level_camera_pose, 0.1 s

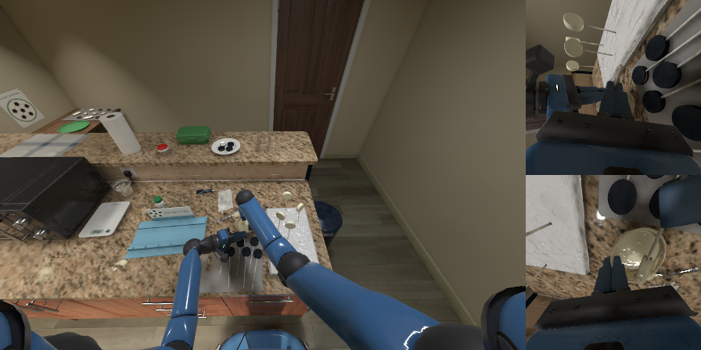R -50 779 492, 10 98 20, -93 16 -32, 5. L -90 763 395, 81 38 45, -31 92 -23, 3. Base. Camera 1775, 0 69 72, 100 0 0
R487695373510598520407516468005 L478691349581538545469592477003 B500500500

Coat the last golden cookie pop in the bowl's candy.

R487694373510598520407516468000 L477692349585523548495593464006
